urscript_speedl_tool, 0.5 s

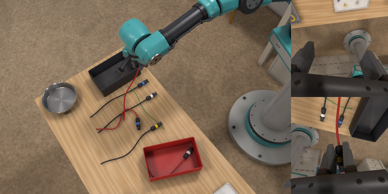R -63 874 585, 1 99 10, -89 -4 45, 16. L 364 766 77, 0 100 0, -31 0 95, 94. Camera 1084, -4 89 45, 100 5 0

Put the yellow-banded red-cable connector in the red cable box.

speedl(in_tool([0.002, 0.006, -0.131, 0.00, 0.22, 0.01]), a=5) # right
rq_move(254) # right
speedl(in_tool([0.000, 0.000, 0.000, 0.00, 0.00, 0.00]), a=5) # left
rq_move(0) # left
